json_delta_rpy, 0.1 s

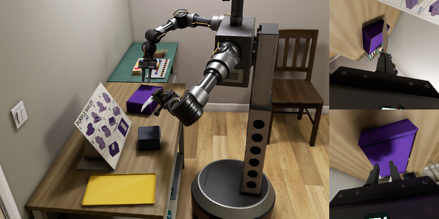R 605 -101 134, 2 47 -88, -100 4 0, 28. L 444 221 188, 66 -65 -37, 56 11 82, 0. Base. Camera -65 1679 1015, 26 -82 -50, -96 -27 -5

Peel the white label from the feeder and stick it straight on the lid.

{"left": {"position": {"x": 13.6, "y": -24.8, "z": 0.0}, "rotation": {"roll": 0.0, "pitch": 0.0, "yaw": -1.3}, "grip": 0.04}}
